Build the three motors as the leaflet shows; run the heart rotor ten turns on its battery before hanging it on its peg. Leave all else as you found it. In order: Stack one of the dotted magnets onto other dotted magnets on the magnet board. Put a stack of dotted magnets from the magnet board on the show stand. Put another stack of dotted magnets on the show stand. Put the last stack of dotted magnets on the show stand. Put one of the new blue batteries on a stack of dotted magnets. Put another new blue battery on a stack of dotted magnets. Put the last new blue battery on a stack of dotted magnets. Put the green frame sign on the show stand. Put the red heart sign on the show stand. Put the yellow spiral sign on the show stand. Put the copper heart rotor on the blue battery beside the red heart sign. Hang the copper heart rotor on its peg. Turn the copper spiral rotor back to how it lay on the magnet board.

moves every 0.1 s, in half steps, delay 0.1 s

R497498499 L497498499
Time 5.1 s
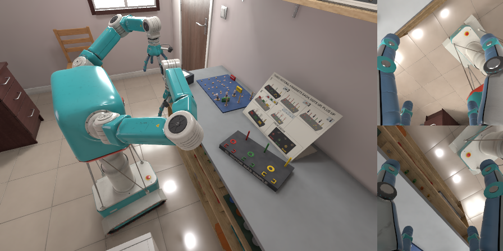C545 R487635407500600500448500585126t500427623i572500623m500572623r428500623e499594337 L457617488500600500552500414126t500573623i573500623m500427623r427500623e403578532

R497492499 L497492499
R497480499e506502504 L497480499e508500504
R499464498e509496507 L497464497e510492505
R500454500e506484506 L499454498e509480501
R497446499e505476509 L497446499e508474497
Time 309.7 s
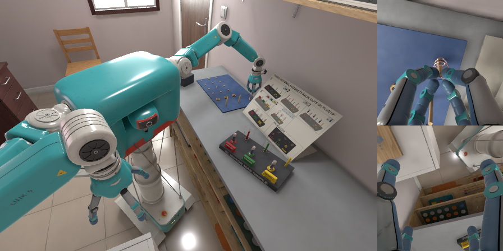C545 R462608294499600500565500576126t500427623i572500623m500572623r428500623e405580260 L614665504513599502597488477010t500512623i512500624m500489623r488500623e545576499

L500502500
L500504500
hold
L499498503
hold
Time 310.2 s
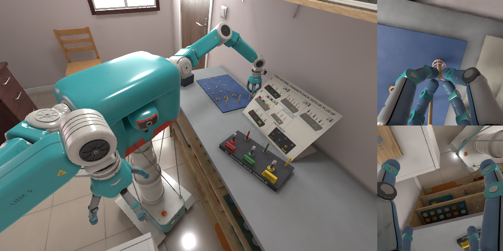C545 R462608294499600500565500576126t500427623i572500623m500572623r428500623e405580260 L614666504513599502597488477011t500512623i512500624m500488623r487500623e545577499

hold
Lt500498500i496500499m500503500r503500500
Lt500495500i494500499m500505500r505500500
Lm500505500r505500500
Lt500495500i495500500m500506500r505500500
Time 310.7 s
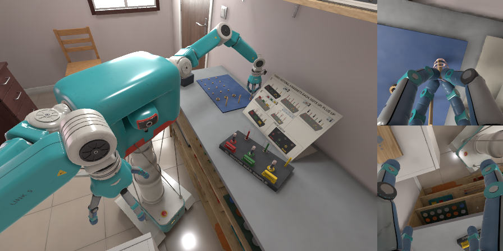C545 R462608294499600500565500576126t500427623i572500623m500572623r428500623e405580260 L614666504513599502597488477006t500510623i509500623m500490624r490500623e545577499

Lt500498500i495500500m500506500r506500500
Li497500499m500503499r504500499
Lt500495497i494500496m500507495r506500496
Lt500496497m500506495
hold
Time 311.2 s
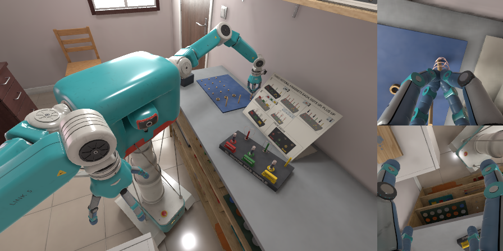C545 R462608294500600500565500576126t500427623i572500623m500572623r428500623e405580260 L614666504513599502597488477000t500508623i506500623m500494623r494500623e545577499

hold
hold
hold
L498496501m500506497
hold
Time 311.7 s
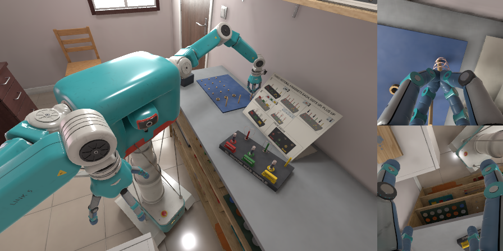C545 R463608294499600500565500576126t500427623i572500623m500572623r428500623e405580260 L614666504513599502597488477001t500507623i506500623m500493623r493500623e545577499

L498496501
Lt500497499
hold
hold
hold
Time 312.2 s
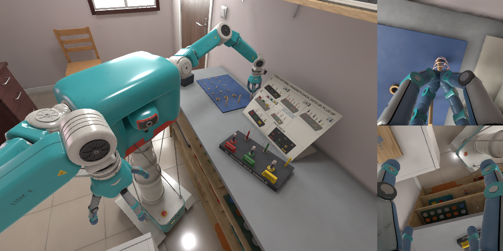C545 R463608294499600500565500576126t500427623i572500623m500572623r428500623e405580260 L614666504513599502597488477002t500508623i506500623m500493623r493500623e545577499

hold
L500494500
Lm500507497
Lt500496498r506500497
L500494500
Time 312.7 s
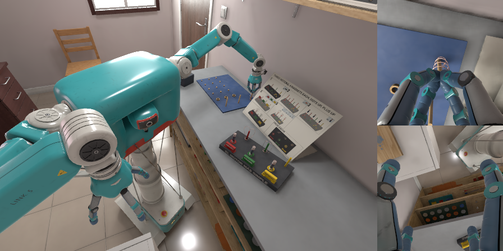C545 R463608294499600500565500576126t500427623i572500623m500572623r428500623e405580260 L614665504512599502597488477001t500508623i506500623m500493623r493500623e545577499

Li494500497
hold
hold
hold
Lt500497498
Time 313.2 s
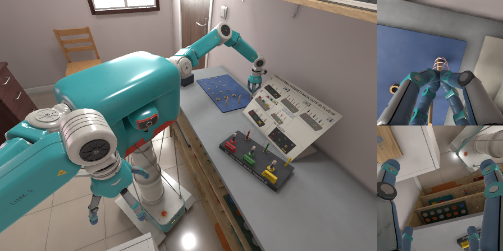C545 R463608294499600500565500576126t500427623i572500623m500572623r428500623e405580260 L614665504513599502597488477001t500507623i506500623m500493623r493500623e545577499

hold
hold
L498496501500488500500
L498496501500476500500
L498496501500470500500
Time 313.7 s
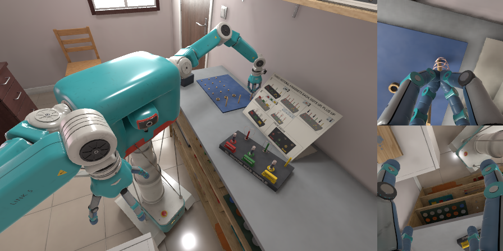C545 R463608294499600500565500576126t500427623i572500623m500572623r428500623e405580260 L614665504512599503598488483001t500507623i506500623m500493623r493500623e545577499

L499496498500466500500
L499496498500468500500
L500496500500474500500
L498496501500496500500
L498496501500518500500t500497499r508500496
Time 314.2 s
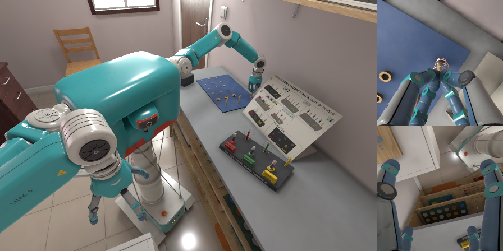C545 R463608294499600500565500576126t500427623i572500623m500572623r428500623e405580260 L614665504511599506599488509001t500507623i506500623m500493623r493500623e545577499

L498496501500530500500
L498496501499534498500
L499494503499536498500
L499494503500538500500
L498496501500536500500
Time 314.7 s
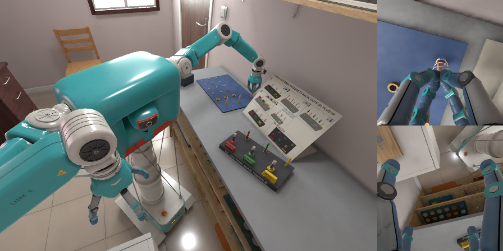C545 R463608294499600500565500576126t500427623i572500623m500572623r428500623e405580260 L614665504513599502597488479002t500508623i506500623m500493624r493500623e545577499

L500498500500536500500
L501496502500536500500
L498496501500532500500
L498496501500510500500
L500496500500484500500
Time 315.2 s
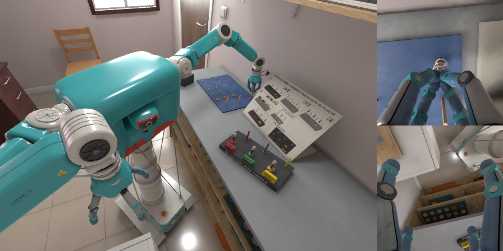C545 R463608294499600500565500576126t500427623i572500623m500572623r428500623e405580260 L614665504513599499586488450001t500508623i506500623m500493624r493500623e545577499

L499496498500470500500
L497496499500466500500
L500494500500464500500
L500496500500462500500
L498496501499462498500
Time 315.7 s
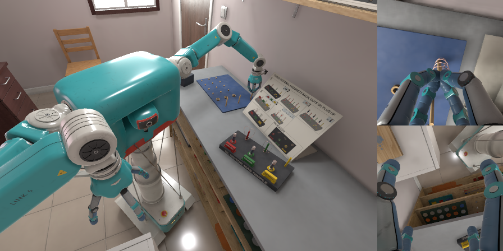C545 R463608294499600500565500576126t500427623i572500623m500572623r428500623e405580260 L614665504512599502597489478001t500508623i506500623m500493624r493500623e545577499

L498496501499464498500
L498496501500464500500
L499496498500468500500
L500496500500490500500
L498496501500516500500
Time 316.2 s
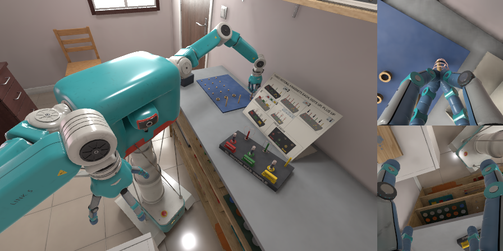C545 R463608294499600500565500576126t500427623i572500623m500572623r428500623e405580260 L614665504512599506599488509001t500508623i506500623m500493624r493500623e545577499

L498498501500530500500
L499496503500534500500
L499496503500532500500
L498496501500528500500
L498496501500518500500
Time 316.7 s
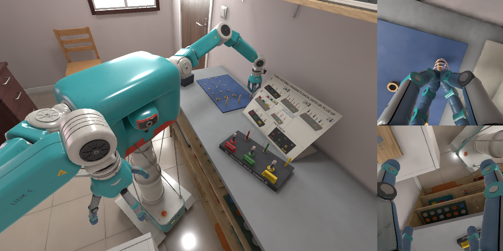C545 R463608294499600500565500576126t500427623i572500623m500572623r428500623e405580260 L614665504513599503598488482001t500508623i506500623m500493624r493500623e545577499

hold
hold
L500496500
hold
hold
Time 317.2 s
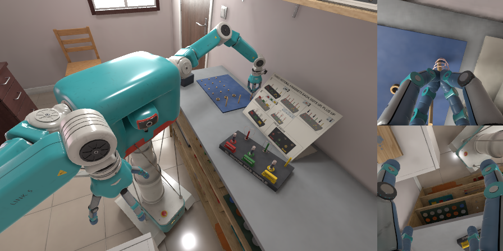C545 R463608294499600500565500576126t500427623i572500623m500572623r428500623e405580260 L614665504513599502596488477001t500508623i506500623m500493624r493500623e545577499

L498498501t500494496i490500494m500511493r512500492
L498500501t500492495i487500492m500514491r515500490
L498500501t500498499i496500498m500505498r505500498
Lt500502501i501500501m500499501r498500501
L500498500t500503500i504500501m500495501r496500501
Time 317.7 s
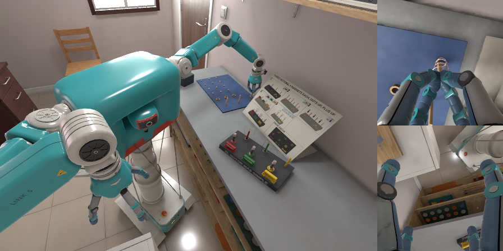C545 R462608294500600500565500576126t500427623i572500623m500572623r428500623e405580260 L614666504513599502597488477000t500507623i505500622m500495622r494500622e545577499

Lt500504500i506500501m500493501r495500500
Lt500504500r496500500
Li504500500m500495501
Lt500501500
hold
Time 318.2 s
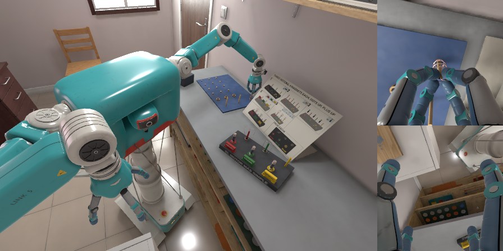C545 R462608294499600500565500576126t500427623i572500623m500572623r428500623e405580260 L614666504513599502597488477011t500512623i511500623m500488623r488500623e545577499

hold
hold
L498500501
hold
hold
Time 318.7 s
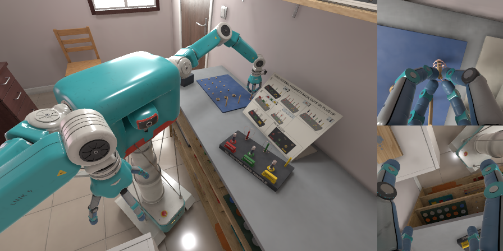C545 R462608294499600500565500576126t500427623i572500623m500572623r428500623e405580260 L614666504513599502596488477012t500512623i511500623m500487624r488500623e545577499

hold
Lt500498500i499500500m500503499r502500500
Lt500498499m500504498r503500498
Li498500499
Lm500503499r502500499
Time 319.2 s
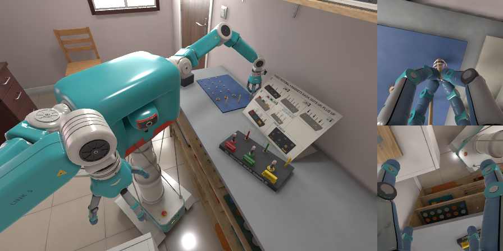C545 R462608294499600500565500576126t500427623i572500623m500572623r428500623e405580260 L614666504513599502597488477008t500510623i511500623m500490623r490500623e545577499

Lt500500501i500500501m500500501r499500501
Lt500500501i499500500m500501500r500500501
Lt500499500
Li499500500
Li498500499m500502499r501500499
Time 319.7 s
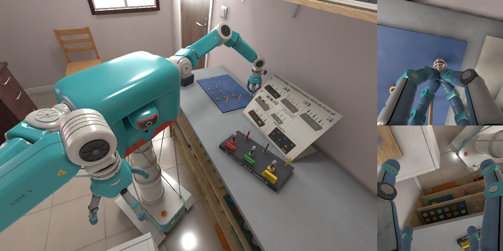C545 R462608294499600500565500576126t500427623i572500623m500572623r428500623e405580260 L614666504513599502597488477005t500510623i510500623m500491622r490500623e545577499

hold
Lm500501500
Li499500500m500501500r501500500
hold
hold
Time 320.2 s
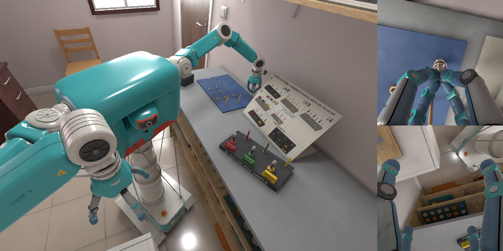C545 R462608294499600500565500576126t500427623i572500623m500572623r428500623e405580260 L614666504513599502597488477004t500509622i509500622m500492623r491500622e545577499

Lt500500501i500500501m500500501r500500501
L500496500t500499500i499500500m500501500r501500500
L500494500i498500499m500502499
L501492502t500499500i499500500m500500499r501500500
Lm500499500
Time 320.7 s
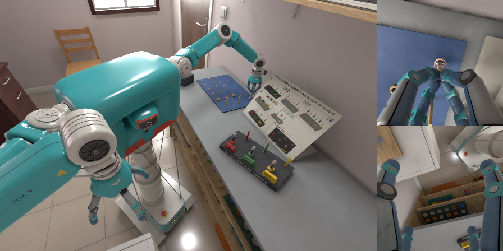C545 R463608294499600500565500576126t500427623i572500623m500572623r428500623e405580260 L614666504513599502597488477004t500509623i509500623m500492623r491500623e545577499

hold
Lm500500501
hold
Lm500501500
hold
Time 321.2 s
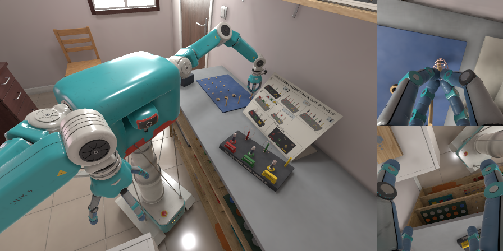C545 R463608294499600500565500576126t500427623i572500623m500572623r428500623e405580260 L614665504513599502597488477005t500509623i509500623m500491624r491500624e545577499

L498502501
L498504501r501500499
L496502501
hold
L494498502
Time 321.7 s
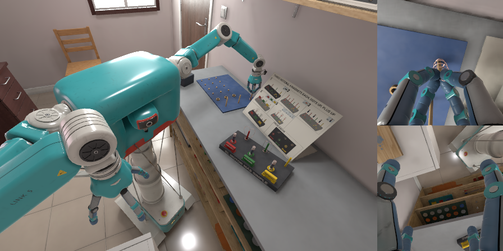C545 R463608294499600500565500576126t500427623i572500623m500572623r428500623e405580260 L614666504513599502596488477005t500509623i509500623m500491623r491500623e545577499

hold
hold
hold
hold
hold
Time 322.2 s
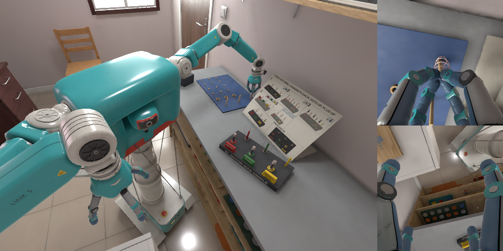C545 R463608294499600500565500576126t500427623i572500623m500572623r428500623e405580260 L613666504513599502596488477005t500509623i509500623m500491623r491500623e545577499

L498496501
L498494501
L498494501
L498494501t500498499
L498494501
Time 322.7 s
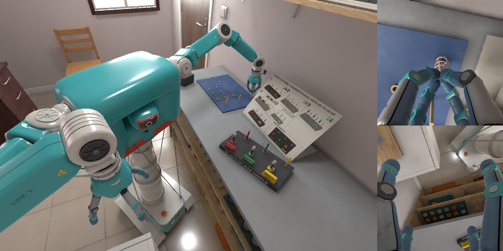C545 R463608294499600500565500576126t500427623i572500623m500572623r428500623e405580260 L613665504513599502597488477005t500510624i509500623m500491623r491500623e544576499

hold
hold
hold
L500498500
L502498499r500500501
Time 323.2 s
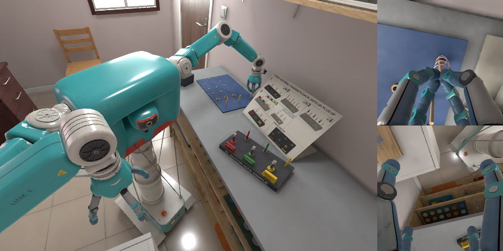C545 R463608294499600500565500576126t500427623i572500623m500572623r428500623e405580260 L613665504513599502597488477005t500509624i509500623m500491623r491500623e544576499

L504496499
Lt500497498
L503496501
Lr501500499
Lr502500499
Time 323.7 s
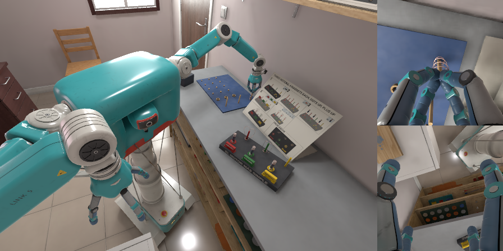C545 R462608294499600500565500576126t500427623i572500623m500572623r428500623e405580260 L614665504513599502597488477004t500508622i509500623m500491623r490500624e545577499

L500498500t500499500
Lr502500499
hold
L500496500
hold
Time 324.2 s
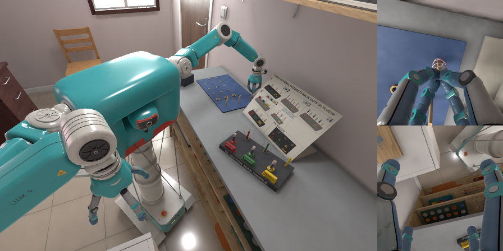C545 R462608294499600500565500576126t500427623i572500623m500572623r428500623e405580260 L614665504513599502597488477004t500508623i509500623m500491623r491500624e545577499

Lt500499500r502500499
L500496500r502500499
L500494500r502500498
L498492501
L498492501t500500499
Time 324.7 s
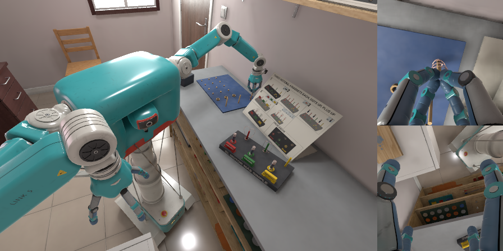C545 R462608294499600500565500576126t500427623i572500623m500572623r428500623e405580260 L614664504513599502597488477004t500508623i509500624m500491623r492500623e545577499

hold
Lt500501500r499500501
hold
hold
hold
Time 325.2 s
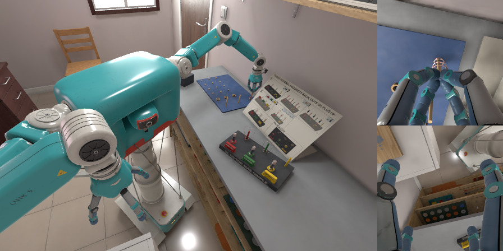C545 R462608294499600500565500576126t500427623i572500623m500572623r428500623e405580260 L614664504513599502597488477005t500509623i509500624m500491623r491500623e544576499

L500484500
L500470500
L499470503
L496478506
L485486518498500505500
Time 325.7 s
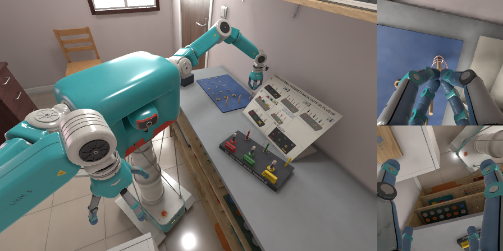C545 R462608294500600500565500576126t500427623i572500623m500572623r428500623e405580260 L614659504513599502597488477005t500509623i509500624m500491623r491500623e544574499

L470496536498500511500
L459512551497500516500
L454532556498500518500
L467560539
L486578515499500504500
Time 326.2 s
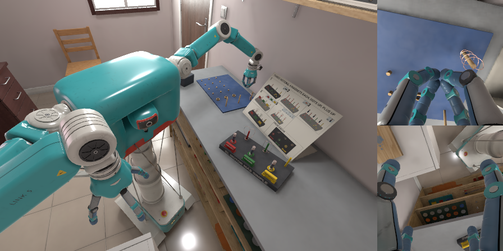C545 R462608294500600500565500576126t500427623i572500623m500572623r428500623e405580260 L605663515501600500597499477005t500509623i509500624m500491623r491500623e543574500

L497576503
L498566501
L494550506
L489534512
L490516514
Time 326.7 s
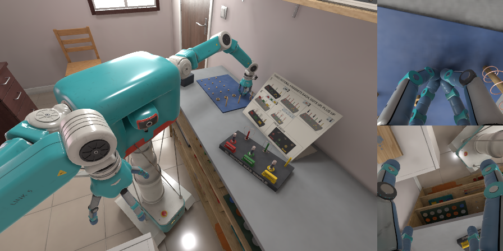C545 R463608294499600500565500576126t500427623i572500623m500572623r428500623e405580260 L603681517500600500597500477005t500509623i509500624m500491623r491500623e546587501

L492502513
L493490511
L496474506
L500456500
L501452496
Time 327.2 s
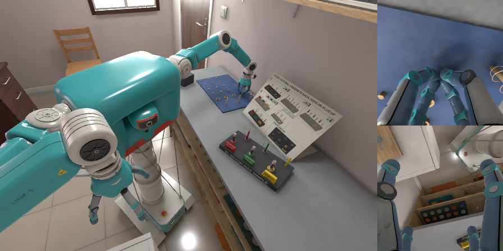C545 R463608294499600500565500576126t500427623i572500623m500572623r428500623e405580260 L602679519500600500597500477005t500509623i509500623m500491623r491500623e546586501

L503468497
hold
hold
hold
L502512493
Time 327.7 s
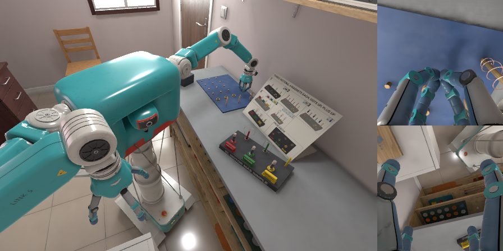C545 R463608294499600500565500576126t500427623i572500623m500572623r428500623e405580260 L603674518500600500597500477005t500509623i509500623m500491623r491500623e545581501

L504528488
L501540497
L495542510
L491528516
L491508512
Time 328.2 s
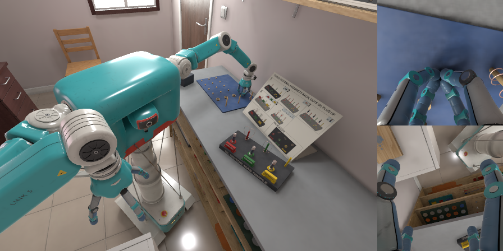C545 R462608294500600500565500576126t500427623i572500623m500572623r428500623e405580260 L603682518500600500597500477004t500509623i508500623m500492623r491500623e546588501

L493506509i501500500
L494506506
hold
Lt500499500m500499500
L495504504
L491494499
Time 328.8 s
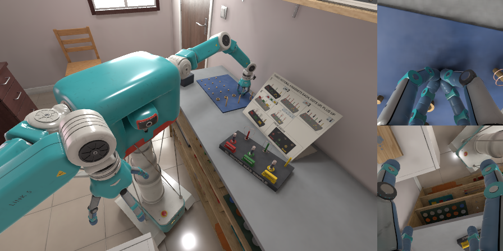C545 R462608294500600500565500576126t500427623i572500623m500572623r428500623e405580260 L602682519501600500597499477004t500509623i509500623m500491623r491500623e546588501

L487478492
L479456476
L472444457
L479446442m500501500
L493458432
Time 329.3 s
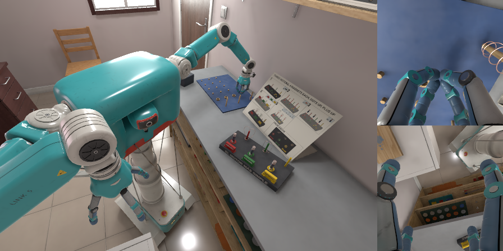C545 R462608294499600500565500576126t500427623i572500623m500572623r428500623e405580260 L597673512500600500597500477005t500509623i509500623m500491623r491500623e543576501

L501474438
L502490451
L483498459
L468498469
L473496484
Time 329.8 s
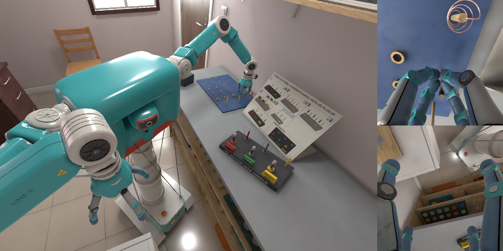C545 R463608294499600500565500576126t500427623i572500623m500572623r428500623e405580260 L595669497500600500597500477004t500509623i509500623m500491623r491500623e541569499

hold
hold
L498498501
Lr501500500
hold
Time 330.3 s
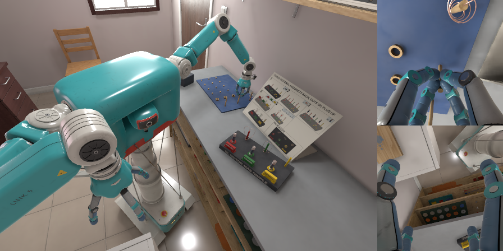C545 R463608294499600500565500576126t500427623i572500623m500572623r428500623e405580260 L592669496500600500597500477004t500509623i509500623m500491623r491500623e540566498

hold
hold
hold
Lr501500499
hold
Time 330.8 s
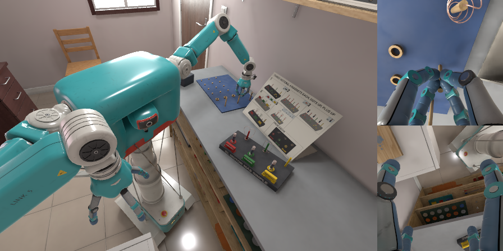C545 R463608294499600500565500576126t500427623i572500623m500572623r428500623e405580260 L593669496500600500597500477004t500509623i509500623m500491623r491500624e540566498

hold
hold
hold
L501496502
L509486507
L521474512500502500500t500504500i503500500m500497500r497500500
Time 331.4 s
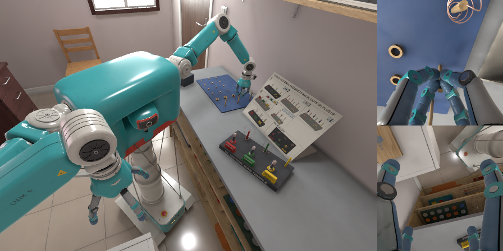C545 R463608294499600500565500576126t500427623i572500623m500572623r428500623e405580260 L593669496500600500597500477004t500509623i509500623m500491623r491500623e540566498

L534468513501512497500
L543466514502524495500t500503500
L545466514502530493500
L545466514504530492500
L545466514504530494500
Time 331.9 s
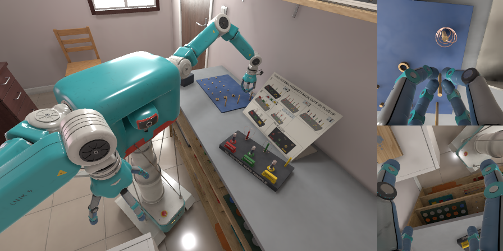C545 R463608294500600500565500576126t500427623i572500623m500572623r428500623e405580260 L602661500503600501593498462010t500512623i512500623m500488623r488500623e541567499

L543468513504530494500
L533476510502522495500
L524484507501514497500
L510490505502508499500
L503496501
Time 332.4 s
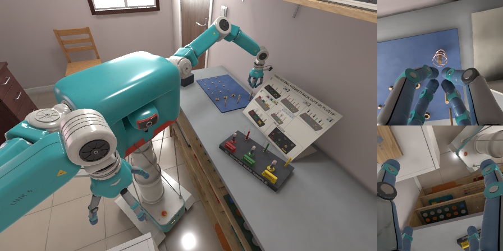C545 R462608294500600500565500576126t500427623i572500623m500572623r428500623e405580260 L612654502508600503581495442011t500512623i512500623m500488623r488500623e543571499

hold
hold
L499510503496504495500
L497524503493506492500
L495532504490508491500
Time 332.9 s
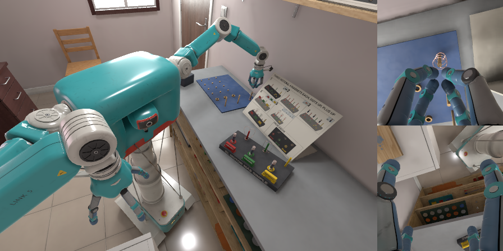C545 R463608294499600500565500576126t500427623i572500623m500572623r428500623e405580260 L613656503510599501579493439011t500512623i512500623m500488623r488500623e543571499

L497534503490508491500
L497528503494506494500
L498522501
L498518501
L500516500
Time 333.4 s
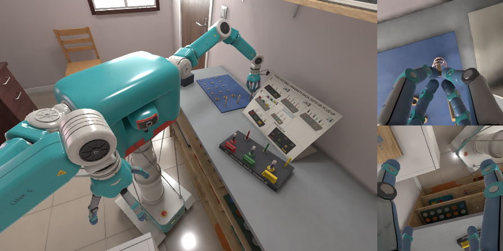C545 R462608294500600500565500576126t500427623i572500623m500572623r428500623e405580260 L612664503515599495575485436011t500512623i512500623m500488623r488500623e543573499

L498508501
hold
L500498500
hold
hold
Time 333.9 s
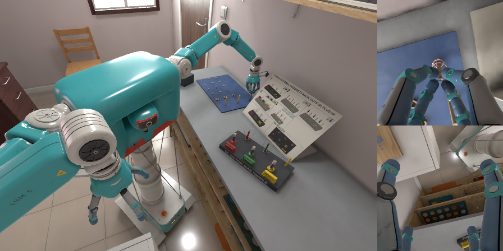C545 R462608294500600500565500576126t500427623i572500623m500572623r428500623e405580260 L612666503515599495576485436010t500512623i512500623m500488623r488500623e544575500

Lt500499499i499500499m500502499r501500499
Li498500499m500503499r502500499
hold
Lt500499500
Lt500500501i500500501m500500501r500500501
